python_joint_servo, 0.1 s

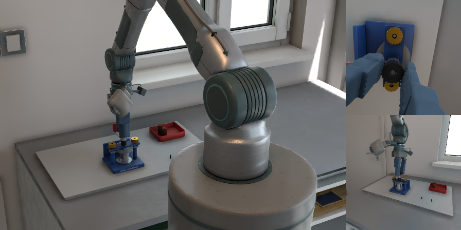R joints -4 54 94 2 37 -76, 596 42 138, -9 1 -100, -97 20 9, 26. Torso joints 370. Base. Camera -915 680 977, 80 -43 -43, -47 -88 1
arm.servo_j([-0.068, 0.944, 1.633, 0.026, 0.651, -1.319])
arm.gripper.move(0.026)
torso.move(0.370)
base.move(0.000, 0.000, 0.000)

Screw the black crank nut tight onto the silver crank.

arm.servo_j([-0.058, 0.939, 1.645, 0.107, 0.620, -0.883])
arm.gripper.move(0.017)
